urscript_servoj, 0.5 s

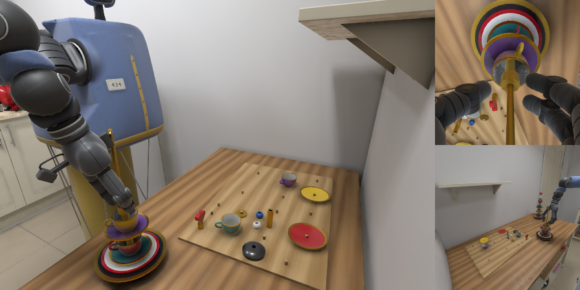R joints 125 78 -122 134 -68 14 -18, 531 -355 182, 8 34 -94, -97 25 1, 40, tips 0 -31 176, 15 31 178, -15 31 179. Torso joints 663. Base. Camera 954 -623 475, -50 79 -35, 85 53 -1
servoj([2.1893, 1.3684, -2.1271, 2.3452, -1.1910, 0.2421, -0.3154])
rq_move(188)
set_thumb([0.000, -0.031, 0.176])
set_index([0.015, 0.031, 0.178])
set_middle([-0.015, 0.031, 0.179])
set_torso([0.663])
set_base([0.000, 0.000, 0.0000])

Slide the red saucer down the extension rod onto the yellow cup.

servoj([2.3802, 1.3401, -2.0537, 2.3851, -1.3210, 0.3505, 0.0321])
rq_move(114)
set_thumb([0.000, -0.058, 0.176])
set_index([0.015, 0.056, 0.178])
set_middle([-0.015, 0.056, 0.178])
set_base([0.000, 0.000, -0.0001])
